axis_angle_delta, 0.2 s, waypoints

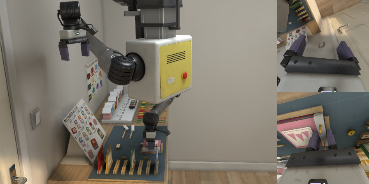R 175 -142 48, 0 0 -100, -54 84 0, 25. L 140 391 671, -3 -1 -100, -1 100 -1, 94. Base. Camera -829 1178 855, 61 -74 -27, -78 -63 -3

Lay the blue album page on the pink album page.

right position: -0.1 0.1 2.7; rotation: -0.99 0.00 0.10 0.5; gripper: 3.0
left position: 0.0 0.1 -0.1
base: 0.0 0.0 0.0
